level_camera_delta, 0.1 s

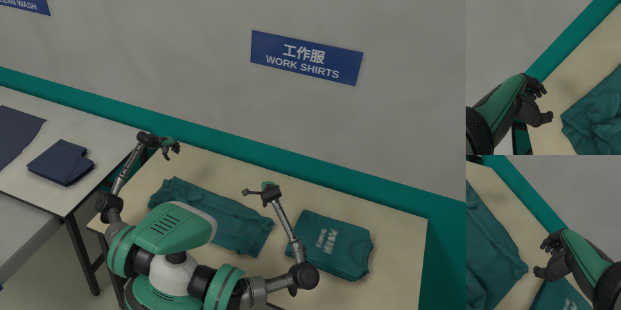R 168 1305 1234, 1 99 17, 7 -17 98, 42, tips 15 18 124, 21 75 125, 4 75 125, -12 75 121, -28 77 110. L -271 1305 1525, 10 99 13, -62 17 -76, 42, tips 15 -18 124, 21 -75 125, 4 -75 125, -12 -75 122, -27 -78 109. Base. Camera 2336, 1 65 76, 100 -2 0

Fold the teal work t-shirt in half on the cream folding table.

R499499499500500500500t500500500i500500500m500501500r500500500l500500500 L499499499500500500499t500500500i500499500m500500500r500500500l500500500 B519486500
